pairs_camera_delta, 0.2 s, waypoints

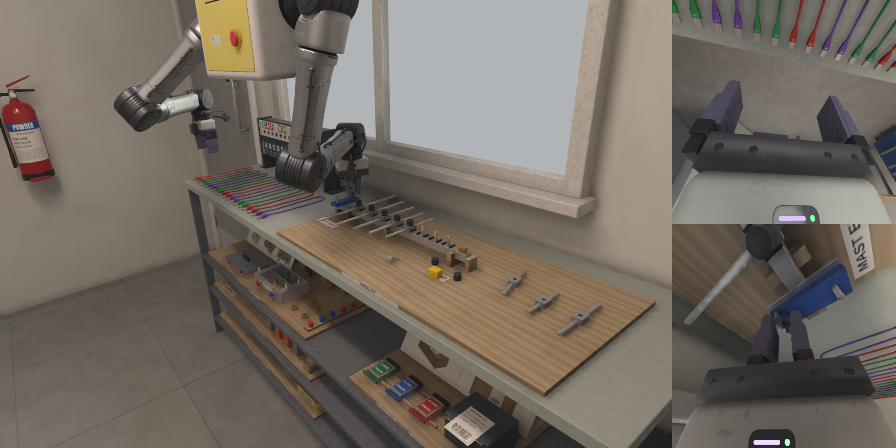R 53 -108 1417, 6 92 38, -99 12 -12, 18. L -477 -284 1672, 6 92 38, 61 27 -75, 94. Base. Camera 1337, -6 -92 -38

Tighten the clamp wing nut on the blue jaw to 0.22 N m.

R: position x=-1 y=+0 z=+1 rotation rx=-0.3 ry=-3.7 rz=-1.5 grip=+14 | L: position x=+0 y=+0 z=+0 | base forward=+0 left=+0 turn_left=+0.0
